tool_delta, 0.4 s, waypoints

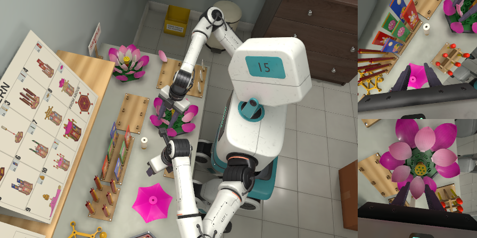R 86 1184 643, -17 97 -20, 76 0 -65, 50. L 47 1118 392, -24 97 7, 81 16 57, 46. Base. Camera 1265, 11 87 48, 99 -12 0

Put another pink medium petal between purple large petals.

R503500505500500500490 L500500500499500500500 B500500500
